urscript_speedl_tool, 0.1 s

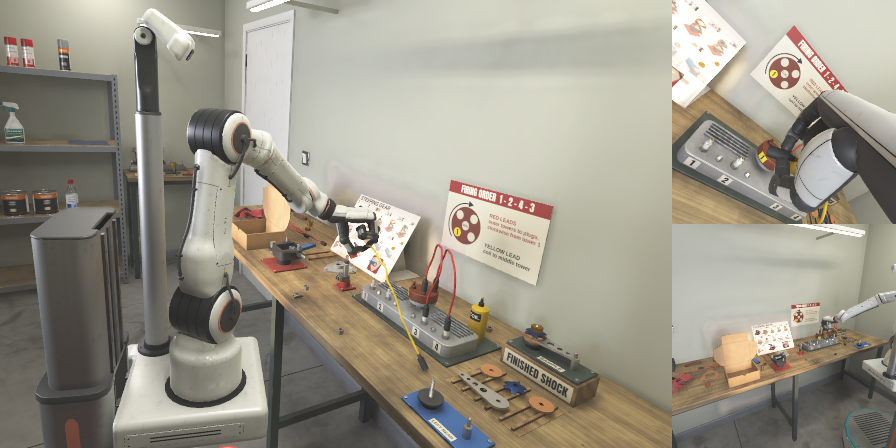R 133 445 1290, 43 90 5, 81 -40 43, 2, tips 25 49 154, 26 81 156, 9 64 88, -15 61 79, -32 60 72. Base. Camera 681, 2 27 96, 100 -8 0

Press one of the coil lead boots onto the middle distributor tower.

speedl(in_tool([-0.087, 0.060, -0.099, -0.25, -0.46, 0.23]), a=5)
rq_move(255)
set_thumb([0.000, 0.000, 0.000])
set_index([0.000, 0.000, 0.000])
set_middle([0.000, 0.000, 0.000])
set_ring([0.000, 0.000, 0.000])
set_little([0.000, 0.000, 0.000])
set_base([0.000, 0.000, 0.00])
